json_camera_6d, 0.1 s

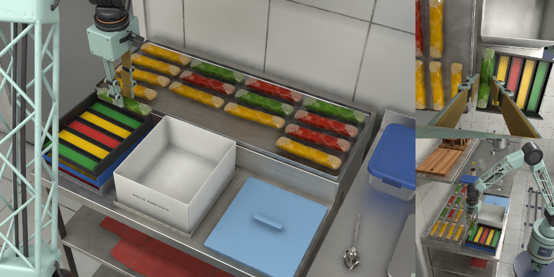R -244 -127 1648, 1 72 69, -54 59 -61, 34. Base. Camera 1209, 0 -72 -69
{"arm": {"position": [-0.244, -0.127, 1.648], "rotation": [0.843, 0.365, -0.394, -0.537, 0.587, -0.606], "gripper": 0.034}, "base": [0.000, 0.000, 0.000]}

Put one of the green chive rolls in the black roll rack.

{"arm": {"position": [-0.261, -0.125, 1.646], "rotation": [0.840, 0.374, -0.394, -0.543, 0.579, -0.608], "gripper": 0.033}, "base": [0.000, 0.000, 0.000]}
